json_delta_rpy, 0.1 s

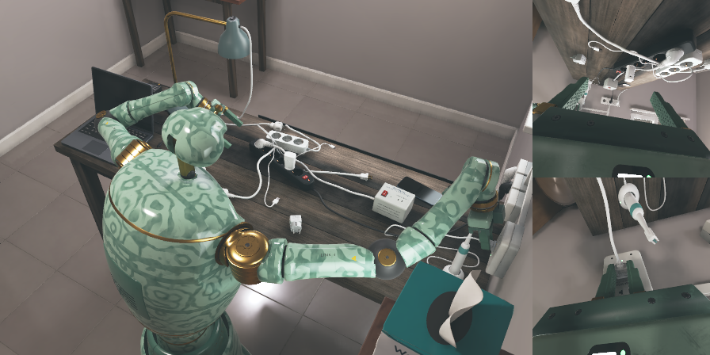R 579 -598 1069, 10 -34 -94, 96 28 0, 20. L 454 241 1006, 38 -66 -65, 87 50 0, 110. Base. Camera -333 -769 2029, 49 53 -70, 72 -69 -2

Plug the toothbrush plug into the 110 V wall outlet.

{"right": {"position": {"x": 0.0, "y": -0.6, "z": 0.0}, "grip": 0.00}}
